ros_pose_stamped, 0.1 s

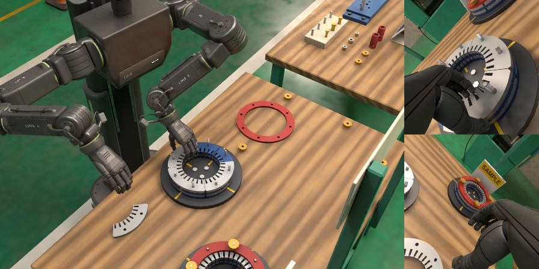R 463 -349 217, 0 0 -100, 98 22 0, 54, tips 13 6 105, 18 72 106, 4 72 105, -11 73 102, -23 75 91. L 397 -76 60, 0 1 -100, -99 -13 0, 44, tips 13 -10 105, 17 -67 105, 3 -67 105, -11 -69 102, -23 -61 92. Base. Camera 1167 -691 1172, -51 47 -72, 69 73 -1
right_pose: {position: {x: 0.4630, y: -0.3493, z: 0.2173}, orientation: {x: -0.626, y: -0.780, z: 0.000, w: 0.002}}
right_gripper: {position: 0.0536}
right_thumb: {thumb_x: 0.0128, thumb_y: 0.0060, thumb_z: 0.1048}
right_index: {index_x: 0.0177, index_y: 0.0722, index_z: 0.1056}
right_middle: {middle_x: 0.0036, middle_y: 0.0721, middle_z: 0.1051}
right_ring: {ring_x: -0.0105, ring_y: 0.0727, ring_z: 0.1022}
right_little: {little_x: -0.0228, little_y: 0.0747, little_z: 0.0914}
left_pose: {position: {x: 0.3973, y: -0.0758, z: 0.0595}, orientation: {x: -0.750, y: 0.661, z: 0.001, w: 0.004}}
left_gripper: {position: 0.0440}
left_thumb: {thumb_x: 0.0130, thumb_y: -0.0104, thumb_z: 0.1046}
left_index: {index_x: 0.0173, index_y: -0.0670, index_z: 0.1052}
left_middle: {middle_x: 0.0033, middle_y: -0.0671, middle_z: 0.1055}
left_ring: {ring_x: -0.0110, ring_y: -0.0692, ring_z: 0.1017}
left_little: {little_x: -0.0233, little_y: -0.0615, little_z: 0.0919}
base: {forward: 0.0000, left: 0.0000, turn_left: 0.000}

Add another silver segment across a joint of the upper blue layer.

right_pose: {position: {x: 0.4718, y: -0.3373, z: 0.1658}, orientation: {x: -0.660, y: -0.752, z: 0.000, w: 0.002}}
right_gripper: {position: 0.0533}
right_thumb: {thumb_x: 0.0128, thumb_y: 0.0059, thumb_z: 0.1048}
right_index: {index_x: 0.0177, index_y: 0.0726, index_z: 0.1055}
right_ring: {ring_x: -0.0105, ring_y: 0.0729, ring_z: 0.1023}
right_little: {little_x: -0.0234, little_y: 0.0739, little_z: 0.0922}
left_pose: {position: {x: 0.3969, y: -0.0754, z: 0.0724}, orientation: {x: -0.750, y: 0.661, z: 0.001, w: 0.003}}
left_gripper: {position: 0.0464}
left_thumb: {thumb_x: 0.0130, thumb_y: -0.0096, thumb_z: 0.1046}
left_index: {index_x: 0.0173, index_y: -0.0689, index_z: 0.1052}
left_middle: {middle_x: 0.0033, middle_y: -0.0696, middle_z: 0.1055}
left_ring: {ring_x: -0.0110, ring_y: -0.0717, ring_z: 0.1017}
left_little: {little_x: -0.0233, little_y: -0.0645, little_z: 0.0918}
base: {forward: -0.0001, left: -0.0002, turn_left: 0.000}
